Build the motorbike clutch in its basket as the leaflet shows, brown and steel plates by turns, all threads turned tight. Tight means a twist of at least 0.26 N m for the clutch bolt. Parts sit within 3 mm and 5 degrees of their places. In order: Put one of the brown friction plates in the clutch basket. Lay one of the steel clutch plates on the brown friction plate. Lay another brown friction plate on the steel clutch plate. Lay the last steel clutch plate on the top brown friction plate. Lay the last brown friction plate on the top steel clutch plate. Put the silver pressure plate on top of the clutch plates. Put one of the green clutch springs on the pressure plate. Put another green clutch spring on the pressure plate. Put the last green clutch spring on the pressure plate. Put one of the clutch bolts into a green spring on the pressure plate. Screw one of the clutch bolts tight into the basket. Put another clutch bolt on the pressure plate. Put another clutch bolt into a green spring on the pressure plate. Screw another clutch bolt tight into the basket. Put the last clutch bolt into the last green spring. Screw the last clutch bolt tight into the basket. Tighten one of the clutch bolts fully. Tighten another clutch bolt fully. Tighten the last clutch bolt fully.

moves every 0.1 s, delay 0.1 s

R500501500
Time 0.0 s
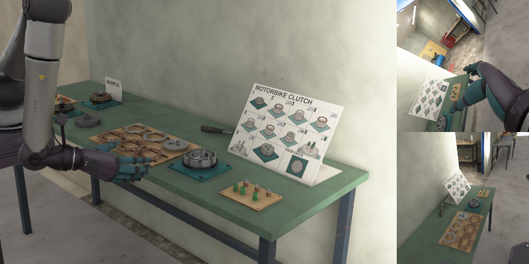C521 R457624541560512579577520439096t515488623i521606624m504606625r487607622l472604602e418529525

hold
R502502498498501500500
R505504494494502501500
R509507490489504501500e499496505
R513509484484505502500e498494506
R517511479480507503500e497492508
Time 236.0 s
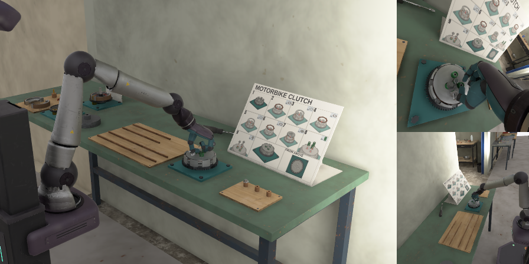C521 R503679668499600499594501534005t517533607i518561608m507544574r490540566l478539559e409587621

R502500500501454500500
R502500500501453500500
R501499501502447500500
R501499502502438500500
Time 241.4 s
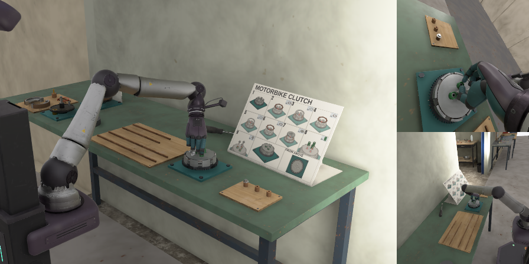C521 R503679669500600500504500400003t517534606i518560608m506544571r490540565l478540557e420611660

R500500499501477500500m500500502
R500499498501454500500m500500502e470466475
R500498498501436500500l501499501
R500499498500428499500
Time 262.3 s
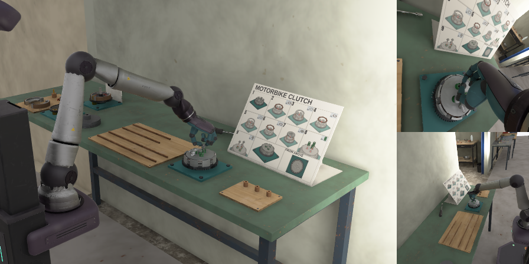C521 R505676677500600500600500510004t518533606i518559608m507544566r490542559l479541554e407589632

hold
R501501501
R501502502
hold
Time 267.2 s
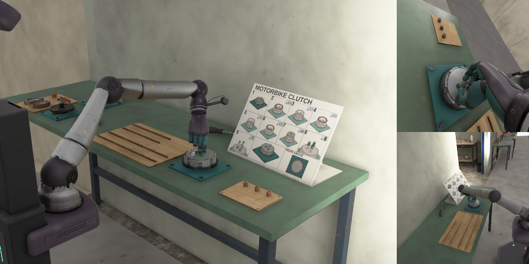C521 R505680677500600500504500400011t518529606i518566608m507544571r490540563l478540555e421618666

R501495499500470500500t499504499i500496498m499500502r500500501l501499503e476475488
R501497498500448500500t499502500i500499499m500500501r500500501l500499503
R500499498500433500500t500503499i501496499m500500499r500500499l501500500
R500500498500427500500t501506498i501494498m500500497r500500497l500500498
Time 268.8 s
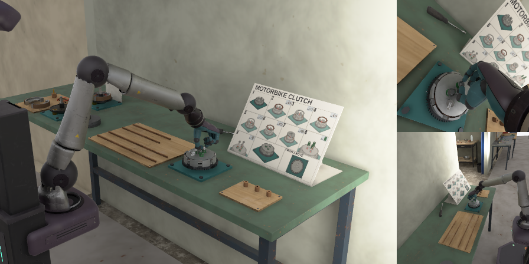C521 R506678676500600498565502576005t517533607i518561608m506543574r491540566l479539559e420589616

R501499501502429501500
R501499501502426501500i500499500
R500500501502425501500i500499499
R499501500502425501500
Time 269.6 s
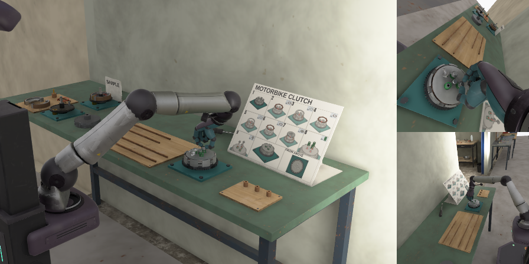C521 R506678678501600501422500563003t517534606i518560608m506543575r491540566l479539560e456614612

R499502498499486501500t500503500i500499500
Rt500499499i500499499
Rt501502498i501495497m500500498r500501499l500500498
Rt502505497i502492496m500500497r500500497
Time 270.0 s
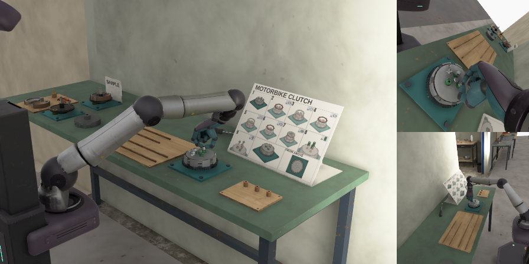C521 R506678678500600500411500546000t517536606i518558608m506543575r491540566l479539560e460621618

Rt502507497i502491496m500500497l501500497
R500502499500502500500t501507497m500500497r500500497
R500502498500519500500i501491495m500500497r500500497l501501498
R501502498500542500500m500500497l501500498
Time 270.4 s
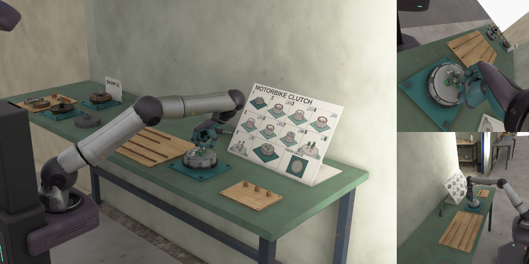C521 R506679678500600500412500547000t518536605i519557607m506543571r491540562l479539556e460621619

R501502497500562500500m500500497r499500497l500500498
R501502497500572500500i502491496m500500497l500500498
R501502497500575500500m500500497r500501497l500500498
R500502497500576500500
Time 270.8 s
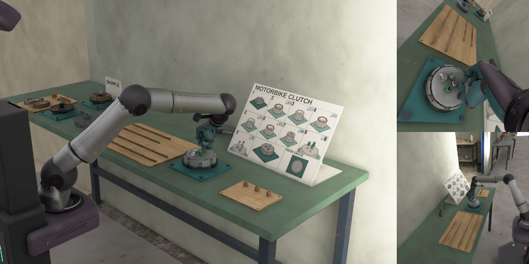C521 R506679678500600500457500590000t518536606i519557607m506543567r490540559l479540554e452610609

R500502496500576500500t501508496m500500497r500501498l500501498
R499503496500576500500
R499503496500570500500
R498503496501563499500m500501499r500501499l500501499
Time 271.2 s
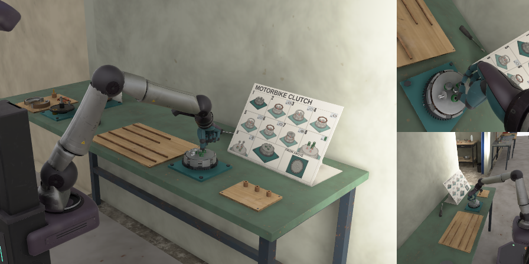C521 R506679677499600499537501593000t518535606i520557607m506543564r490541557l478541552e433594608

R498503497501556499500
R498503498501552499500
R498503498500550499500m500501500r499502499
R498503499500549499500
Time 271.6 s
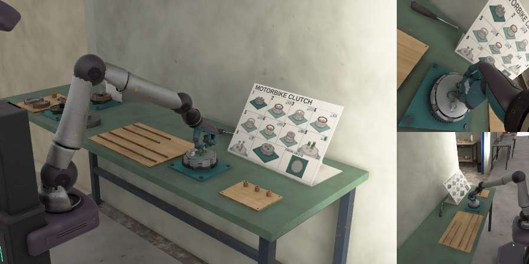C521 R506679676499600500585501553000t518535606i520557607m506544563r490542556l478542551e417588618

R498503499500552500500
R498502499500557499500
R498502499499562499500
R498502500499568499500
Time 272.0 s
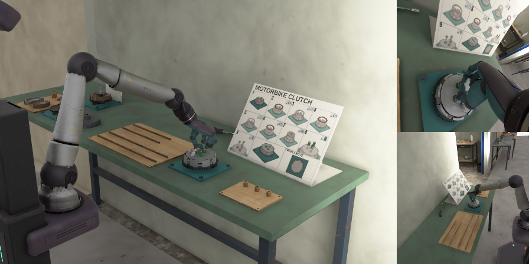C521 R506679676499600501600501498000t518535606i520557607m506545563r490543555l478542551e408590633

R498502500499572499500
R498502501499575499500
R498502501499576499500
R499502502499576499500
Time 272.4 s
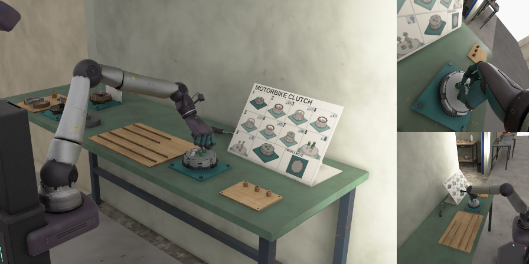C521 R505679676500600501569501428001t517535606i520556608m506545563r490543555l478542551e407600653

R499503502499567500500
R499503501500546500500
hold
hold
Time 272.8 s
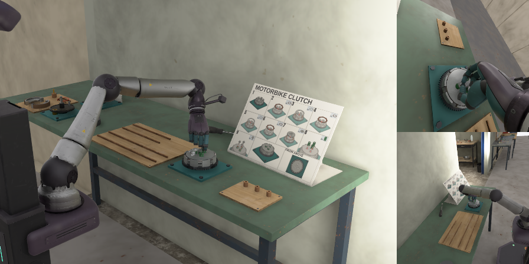C521 R504679677501600500509500400001t517535606i520556608m506545563r490543555l478542551e419616666

hold
hold
Rt502508497i500493496
Rt501503499i500497499
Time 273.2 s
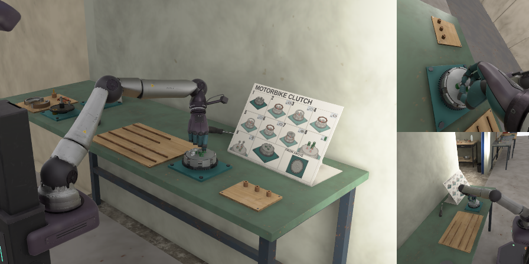C521 R504679677500600500505500400001t517535606i520556608m506545563r490543555l478542551e421617666

Rt500499500i500501500
Rt500497501i501503500
hold
Rt500498500
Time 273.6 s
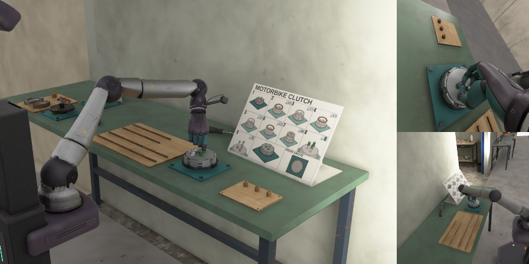C521 R504679677500600500505500400003t517534606i519558607m506545563r490543555l478542551e421617666

R500501499500499500500
R501500499500482500500
R501499498500459500500i500502501
R501499498500439500500
R500499498500429500500t500501500i500501501
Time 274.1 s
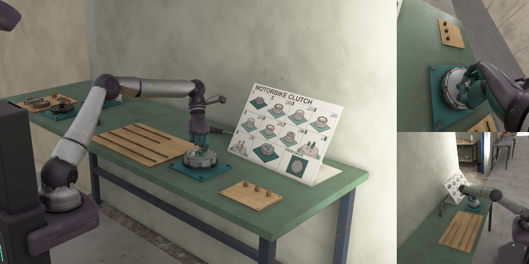C521 R505679677500600500520500402005t517532606i520559607m506545563r490543555l478542551e418614665

R500500498500425500500i499501500m500499504r500499502l500499501
R500500499500424499500m500499505
R500500499500427499500m500499505l500499501
R500501499500431499500r500500502l501500502
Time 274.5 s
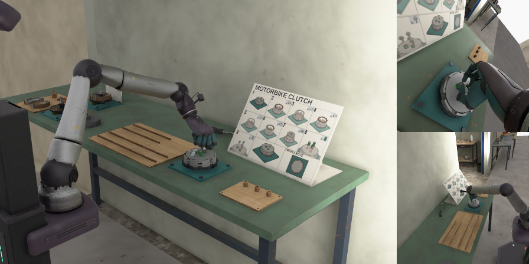C521 R505679676499600500584501446004t518533606i519560608m506544566r490542557l478541552e406598651

R501500499501437499500
R501500500501443499500m500500501r500500503
R501499499501448499500t500499501m500500501l500500502
R501499500501450499500
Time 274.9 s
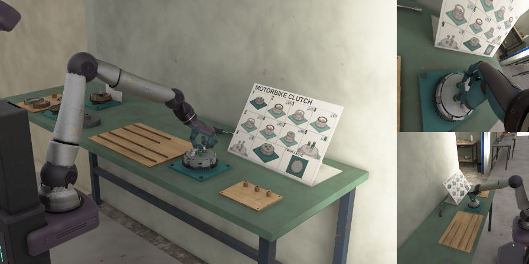C521 R505679676498600499599502516004t518534605i519561608m506544569r490542559l478541554e409589632

R501499499501451499500r500499501
R501499500502450499500r500499501l500499501
R501499500502447499500
R501499501502439500500i500498500l501499501
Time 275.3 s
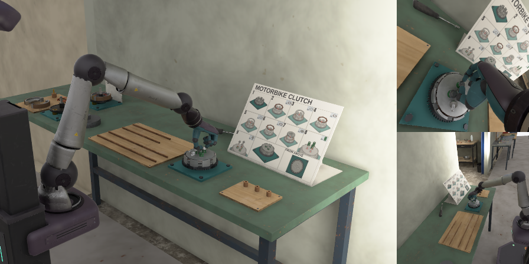C521 R506679676499600498575502566005t518533606i518562608m506544569r490541561l478540555e418589617

R501499501502432500500t499500501
R501499502502427501500i500498499
R501499501502425501500i500498499
R500500500502425501500i500499499
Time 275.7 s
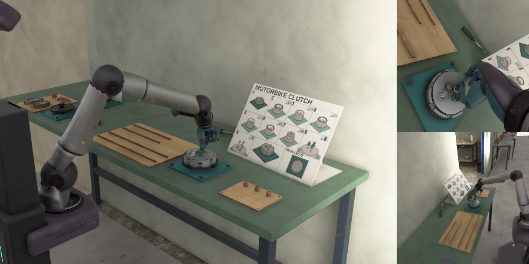C521 R506679677500600498515502599004t517533607i518561608m506544569r490541562l478539556e435596608

R500501499501425501500i500501500
R499502499501425501500
R499502499500433501500t501505499i500496500m500500505r500499505l500500503
R499502499500455502500
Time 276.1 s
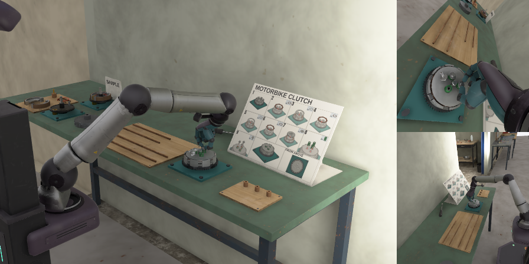C521 R506679678501600500436501577004t517533607i518561608m506544569r490541562l479539556e454612611

R499502498
R499502498499492501500t500499499i500499500r500500501
Rt501502498i501497498m500500498r500500498l501500499
Rt501506496i501493496m500500497r500500497l501500497
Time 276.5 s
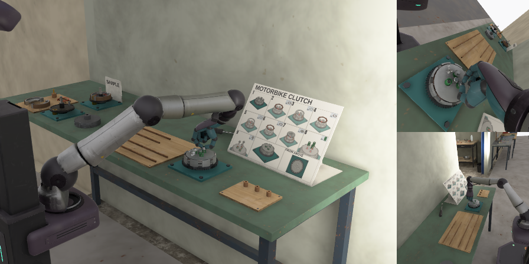C521 R506679678500600500412500547000t517536606i518558608m506544574r490540566l478539559e460621618

R500501498500508500500t501508496i501493496m500500497r500500497
R500501498500530500500i502492496m500500497r500500497
R501501498500552500500m500500497r500500497l501501498
R501501497500568500500m500500497r500500497l501501498
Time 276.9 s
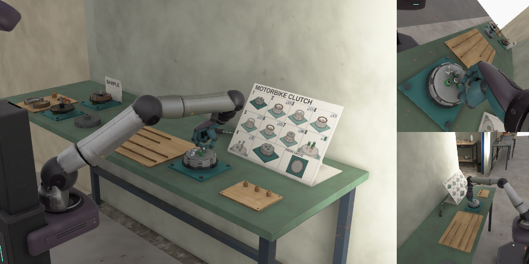C521 R506679678500600500416500554000t518536605i519557607m507544571r490540563l479539556e459619617

R501501497500574500500t501508496m500500497r500500497l500500498
R500501497501576500500i500492496m500500497r500500497l500500498
R500502496501576500500
R499502496501576500500m500500497r500501498l500501498
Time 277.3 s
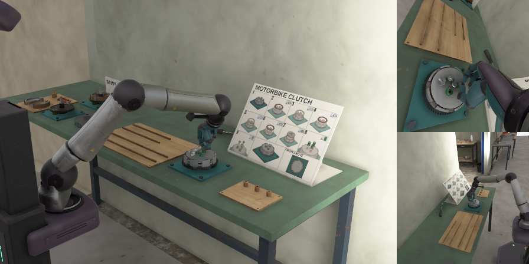C521 R506679677500600499476501597000t517536606i520557607m507544567r490540560l479540554e445603606

R499502496500573500500
R499502497500566499500
R499502497500559499500m500501498r500501499l500501499
R498502498501553499500
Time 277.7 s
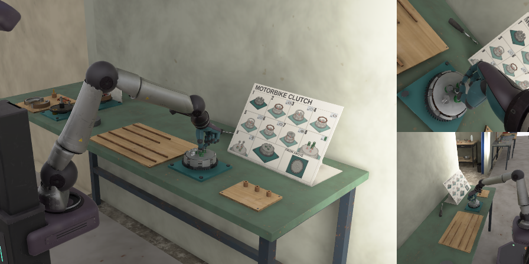C521 R506679677499600499554501584000t517536605i519557607m507544564r490541558l478541552e426591611

R498502498501551499500
R498502499501549499500r499501499
R498502499500550500500
R498502499500554500500
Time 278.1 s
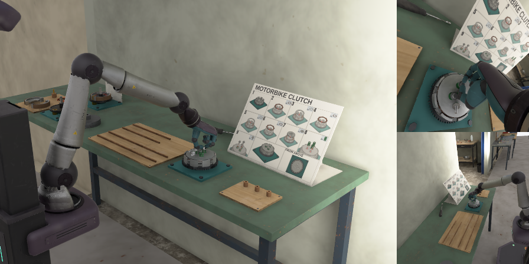C521 R506679676499600500591501541000t517536605i519557607m507545563r490542557l478542551e413588624

R498502499499559499500
R498502499499565499500
R498501500499570499500
R499501500499574499500
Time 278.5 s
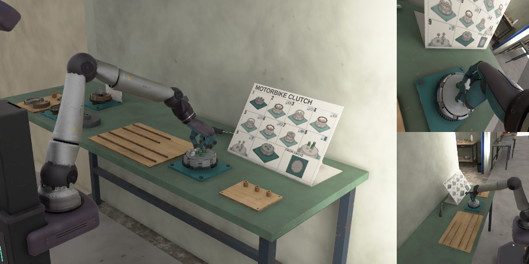C521 R505679676499600501598501480000t518536605i519557607m507545563r490542556l478542551e406592641

R499501501499576499500
R499501501499576500500
R499502501499574500500
R499502501499557501500
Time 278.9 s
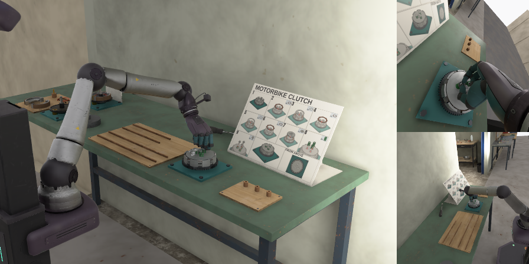C521 R505679676500600501552500415000t517535606i519557607m507545563r490542556l478542551e410606660

R499502501499534501500
R500502500
hold
hold
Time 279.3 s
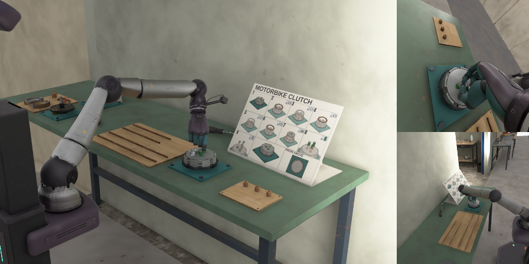C521 R504679677500600500506500400000t517536606i519557607m507545563r490542556l478542551e421617666

hold
Rt501505498i501495498
Rt500501500i500499500
Rt500498500i500502500
Rt500497501
Rt500498500i500502500
hold
R500501499500492500500
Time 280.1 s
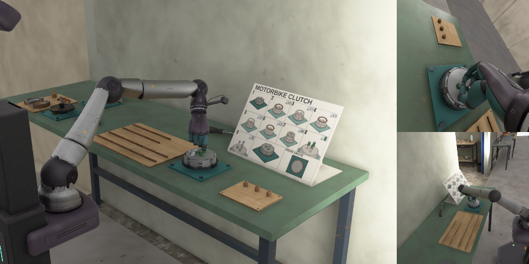C521 R505679677500600500505500400003t516534606i519558607m507545563r490542556l478542551e422618666

R500500498501470500500
R500499498501448500500i499502501
R500499498500433500500
R500499498500427499500
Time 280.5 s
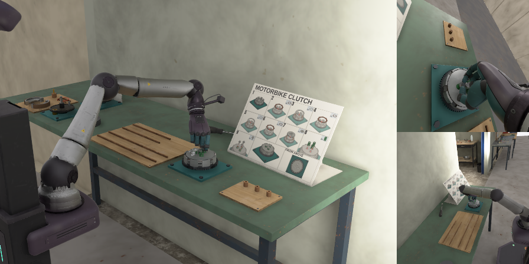C521 R505679676500600500529501404004t516533606i518559607m507545563r490542556l478542551e416612664

R500500499500425499500i500499500
R500500499500426499500
R500501499500429499500
R500500500501433499500
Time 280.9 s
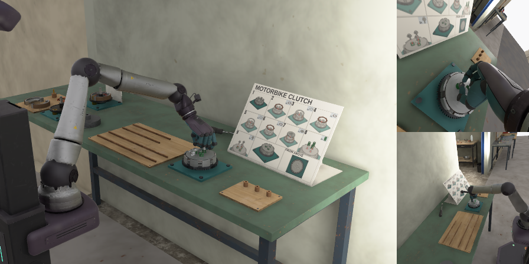C521 R505679676499600500589501455004t517533606i518559607m507545563r490542556l478542551e406597649

R500500500501439499500
R501499500501445499500i500499499
R501500500501449499500
R501500500501451499500
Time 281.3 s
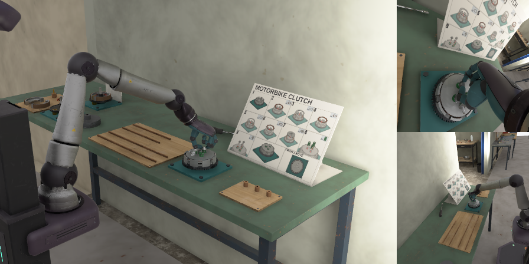C521 R506679676498600499597502523005t517533606i518561608m507545563r490542556l478542551e410589630

R501499500501450499500
R501499500501449499500i501497498
R500499501502443500500
R500499501502436500500
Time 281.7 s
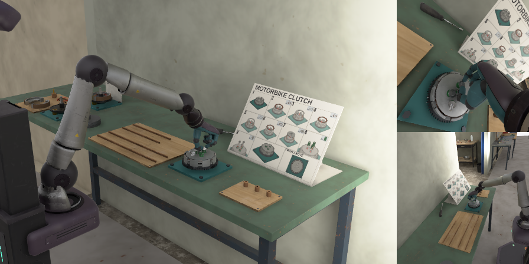C521 R506679676499600498571502571005t517533606i518561608m507545563r490542556l478542551e420589616

R500499501502429500500i500496498
R500499501502425500500
R500499500502424501500
R500499500502424501500i500499500
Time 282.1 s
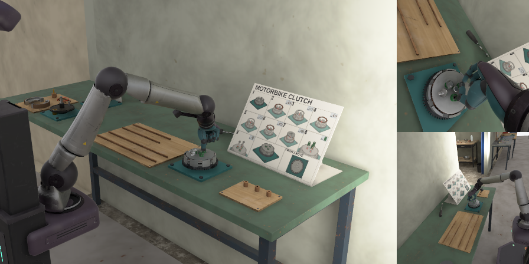C521 R506679677501600498504502600004t516533606i519558606m507545563r490542556l478542551e437597607

R499501499501425502500i500501501
R499502499500426501500t501503501i500499502m500499512r501498509l501497509
R499503499500444502500t501504501i500497502r501498510
R499502498500466501500t501504500i500501501r500499508
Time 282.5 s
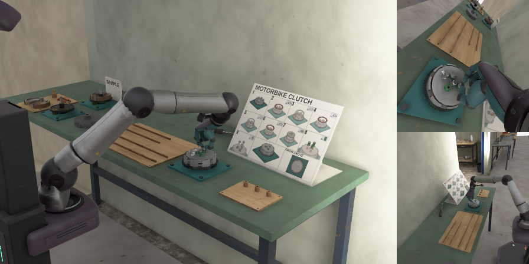C521 R506679678501600500429501570003t517533606i519558607m507544565r490541558l478541553e456614612

Rt501500499i500499500l500500502
Rt501503497i501496497m500500499r500500499l500500499
Rt501506496i501492496m500500497r500500497l501500497
R500502498499502501500t501508496i502491496
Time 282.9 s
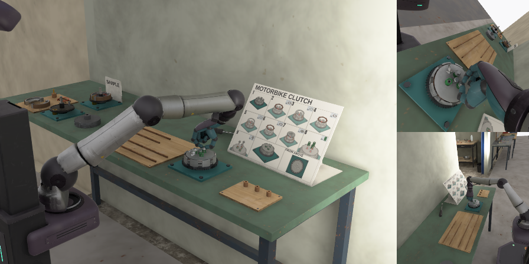C521 R506679678500600500411500546000t517535606i519558607m507544574r490540566l479539560e460621618

R501501498500519500500m500500497r500500497l501500497
R501501498500542500500m500500497r500500497l501500497
R501501497500561500500m500500497
R501502497500572500500m500500497r500500497l500500498
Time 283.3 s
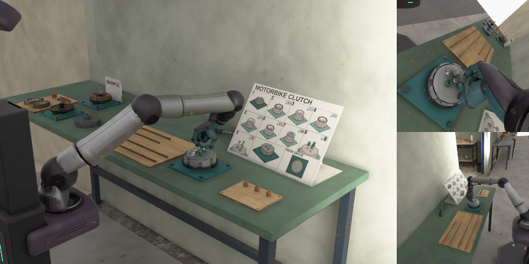C521 R506679678500600500420500560000t518536606i520557607m507544570r490540562l479539556e458618615

R501502496500575501500t501508496i500491495m500500497l500500498
R500502496500576500500m500500497r500501497l500500498
R500502496501576500500
R500502496500576499500m500500497l500501499
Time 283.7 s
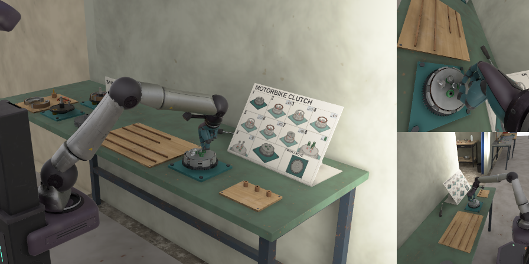C521 R506679677500600499486501599000t517535606i519556607m507544566r490540559l479539553e443601606

R499502496501570499500
R499502496501563499500m500501498r499501499l500501499
R498502497501556499500
R498503497501552500500
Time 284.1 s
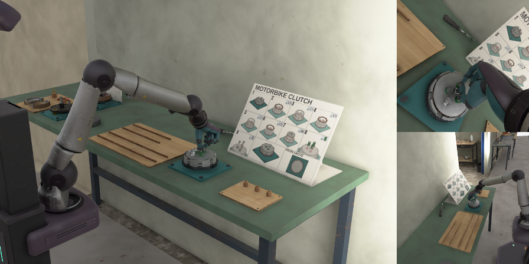C521 R506679677500600499561501580000t517535606i519557607m507544563r490541557l479540552e424590612

R498502498501550500500r500501499l500501499
R498502498500549500500
R498503498500552500500
R498502499499557499500
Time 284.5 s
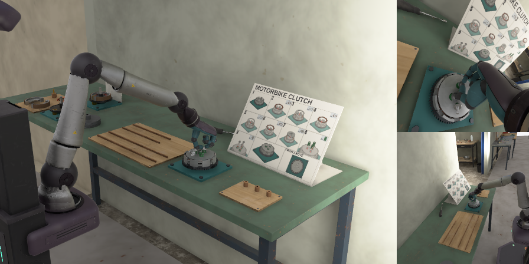C521 R506679676499600500594501535000t517535606i519557607m507545563r490542556l478541551e412588625

R498502499499562499500e480523564
R498502499499568499500
R498502500499572499500
R498502500499575499500
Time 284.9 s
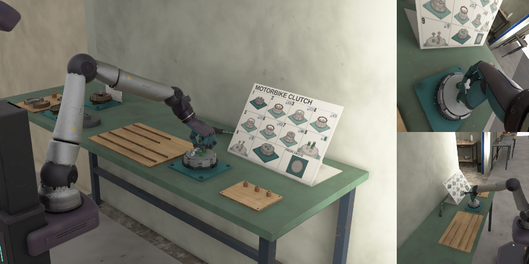C521 R505679676499600501596501471000t518535606i519557607m507545563r490542556l478541551e405594644

R498502501499576499500
R498502501499576500500
R499502502499567500500
R499502501499546501500
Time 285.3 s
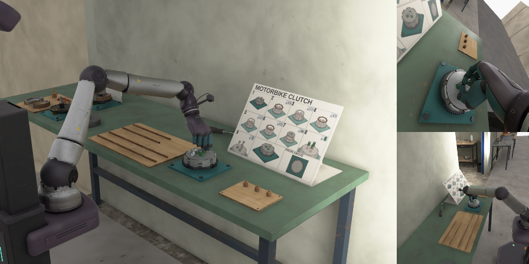C521 R505679676501600501543500410000t517535606i519556607m507545563r490542556l478541551e412609663

hold
hold
hold
hold
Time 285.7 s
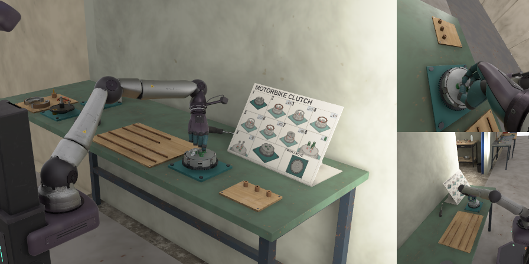C521 R504679677500600499505499400000t517535606i519556607m507545563r490542556l478541551e421618667

Rt501507497i502493496r500501500
Rt500503499i500497498
Rt500499500i500501500r500499500
Rt500497501i499503500r500499500
hold
Rt500498500
R500501499501499500500
R500500499501482500500
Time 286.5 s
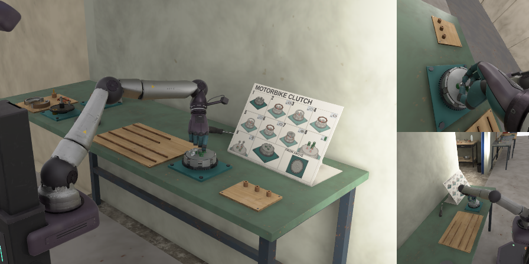C521 R505679677500600499505499400004t517533606i518558607m507545563r490542556l478541551e421619667

R501499498501459500500
R500499498500439499500
R500499498500429499500t500501500i499502501m500500501
R500500498500425499500i500501500m500499505r500498503l501498502
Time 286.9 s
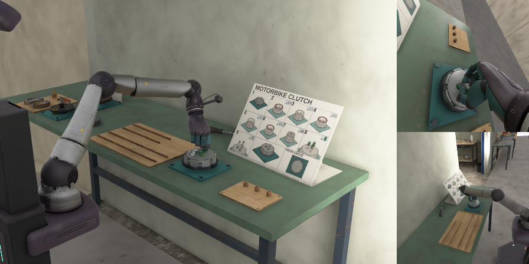C521 R505679676500600501537501407005t517532606i518559607m507545563r490542556l478541551e414611664

R500500499500425500500i500501500m500500506r500499506l500498505
R500501499500427499500t501500500m500499505l500499505
R501501499500431499500m500500503l500500503
R501500500501436499500
